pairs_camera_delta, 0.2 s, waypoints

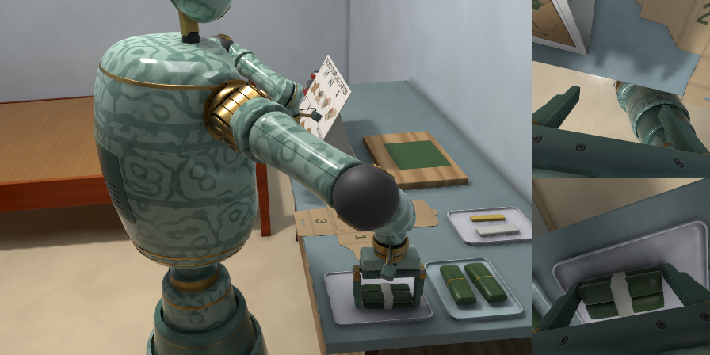R 250 254 1119, 5 89 45, -100 4 4, 110. L 71 -40 1575, 6 90 44, 8 43 -90, 110. Base. Camera 1575, -6 -89 -46

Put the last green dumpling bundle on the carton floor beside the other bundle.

R: position x=+0 y=+3 z=+1 rotation rx=+0.0 ry=+0.0 rz=-0.1 | L: position x=+0 y=+0 z=+0 | base forward=+0 left=+0 turn_left=+0.0
